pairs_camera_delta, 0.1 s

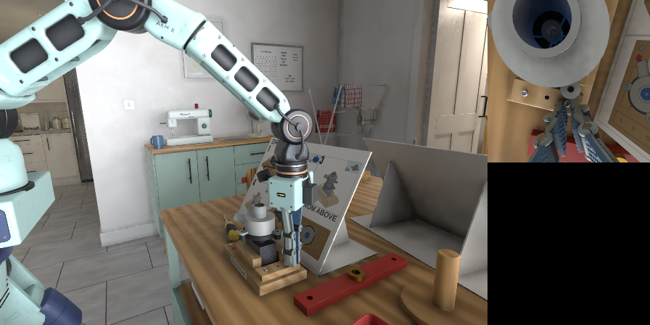R 105 202 586, 4 98 20, 56 -19 81, 7. Base. Camera 374, -4 -98 -20

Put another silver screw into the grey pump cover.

position x=-1 y=+2 z=+0 rotation rx=-0.1 ry=+0.0 rz=+0.1 grip=-7 | base forward=+0 left=+0 turn_left=+0.0
